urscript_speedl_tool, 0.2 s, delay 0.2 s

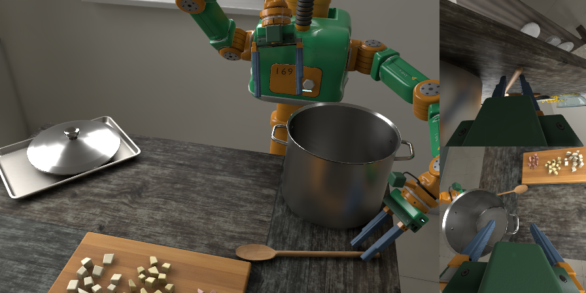R 129 461 865, 4 84 -54, -95 20 24, 80. L 297 703 628, -65 72 -22, 28 -3 -96, 28. Camera 720, 0 58 82, 100 0 0

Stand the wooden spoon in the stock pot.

speedl(in_tool([0.000, 0.000, 0.000, 0.00, 0.00, 0.00]), a=5) # right
rq_move(0) # right
speedl(in_tool([0.016, -0.046, -0.016, 0.19, -0.01, 0.21]), a=5) # left
rq_move(165) # left
